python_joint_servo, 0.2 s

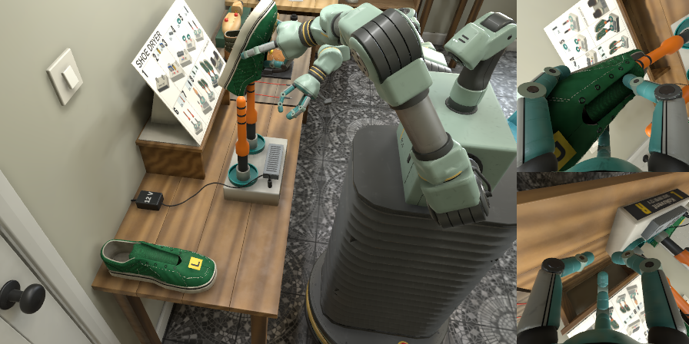R joints 16 89 -32 125 -94 34 140, 430 -317 91, 52 55 -65, 30 60 74, 31, tips 0 -24 147, 20 12 146, -21 12 147. L joints 146 -3 -113 101 -118 60 -86, 509 -162 411, 80 -31 -52, -55 -1 -84, 90, tips 0 42 146, 54 -29 148, -50 -25 147. Torso joints 267. Base. Camera 369 772 951, 10 -67 -73, -99 -15 1
right.servo_j([0.273, 1.549, -0.565, 2.180, -1.640, 0.590, 2.448])
right.gripper.move(0.031)
right.move_thumb(0.000, -0.024, 0.147)
right.move_index(0.020, 0.012, 0.146)
right.move_middle(-0.021, 0.012, 0.147)
left.servo_j([2.556, -0.056, -1.965, 1.771, -2.053, 1.039, -1.503])
left.gripper.move(0.090)
left.move_thumb(0.000, 0.042, 0.146)
left.move_index(0.054, -0.029, 0.148)
left.move_middle(-0.050, -0.025, 0.147)
torso.move(0.267)
base.move(0.000, 0.000, 0.000)

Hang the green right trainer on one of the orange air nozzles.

right.servo_j([0.273, 1.550, -0.566, 2.181, -1.640, 0.589, 2.448])
right.move_index(0.021, 0.012, 0.146)
right.move_middle(-0.020, 0.012, 0.147)
left.servo_j([2.504, -0.113, -1.995, 1.762, -2.066, 1.074, -1.438])
left.gripper.move(0.074)
left.move_thumb(-0.001, 0.042, 0.147)
left.move_index(0.014, -0.022, 0.142)
left.move_middle(-0.005, -0.021, 0.137)
